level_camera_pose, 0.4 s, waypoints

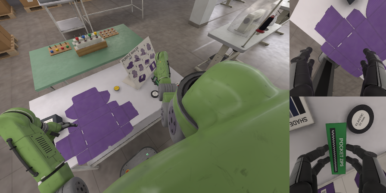R 120 722 633, 0 100 -1, -91 -1 -41, 39, tips 18 -28 146, 18 27 145, -18 27 145, -18 -27 146. L -426 586 119, 0 100 0, 22 0 97, 126, tips 18 74 147, 18 -74 147, -18 -74 147, -18 74 147. Base. Head -39 57. Camera 778, 0 84 55, 100 0 0
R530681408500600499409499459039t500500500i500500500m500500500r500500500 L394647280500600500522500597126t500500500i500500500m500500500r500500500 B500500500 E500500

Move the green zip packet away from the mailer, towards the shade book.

R533690413500600500409500458024t500514496i500480494m500478493r500522493
